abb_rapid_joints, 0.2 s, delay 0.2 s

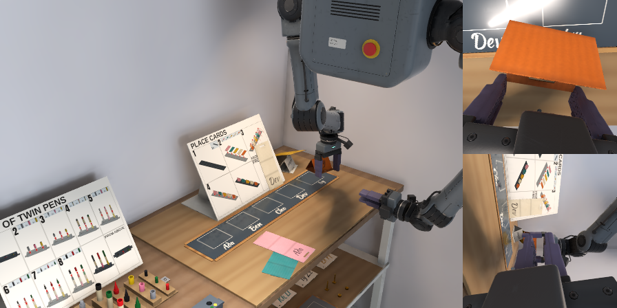R joints 16 23 -105 57 25 55 -71, 174 23 155, 1 100 0, -21 0 98, 16. L joints -6 -12 13 82 27 -74 36, 351 264 105, -2 -7 -100, 97 -24 0, 89. Torso joints 786. Base. Camera -1274 -601 1004, 70 58 -42, 65 -76 1
T_ROB_R: MoveAbsJ [16.4,23.5,-105.0,57.0,24.9,54.6,-70.9], vmax, fine, tool0;
T_ROB_R: g_MoveTo 15.7;
T_ROB_L: MoveAbsJ [-5.6,-12.1,13.5,82.4,26.9,-74.5,35.6], vmax, fine, tool0;
T_ROB_L: g_MoveTo 88.8;
Set_torso [785.9];
Set_base [0.0,0.0,0.0];

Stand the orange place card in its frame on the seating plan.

T_ROB_R: MoveAbsJ [16.4,23.5,-105.1,57.0,25.0,54.5,-71.1], vmax, fine, tool0;
T_ROB_L: MoveAbsJ [10.1,-9.2,29.2,59.0,20.2,-64.3,43.5], vmax, fine, tool0;
T_ROB_L: g_MoveTo 82.1;
Set_base [-0.1,0.0,0.0];
